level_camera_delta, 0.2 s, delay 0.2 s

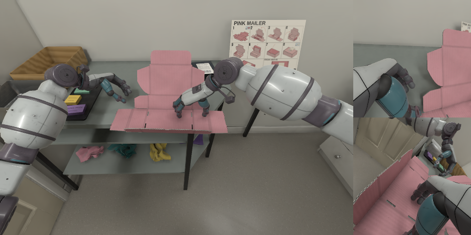R 68 501 515, 4 98 18, -100 3 5, 90, tips 21 3 153, 31 113 155, 6 113 155. L -244 467 603, 65 75 -8, -7 -5 -100, 48, tips 21 -24 153, 30 -92 155, 5 -92 155. Base. Head 0 46. Camera 527, 0 72 70, 100 0 0

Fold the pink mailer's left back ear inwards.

R503515500500500493497t500500500i501495501m500500500 L508505503500502500499t500500500i500500500m500500500 B500500500 E500499
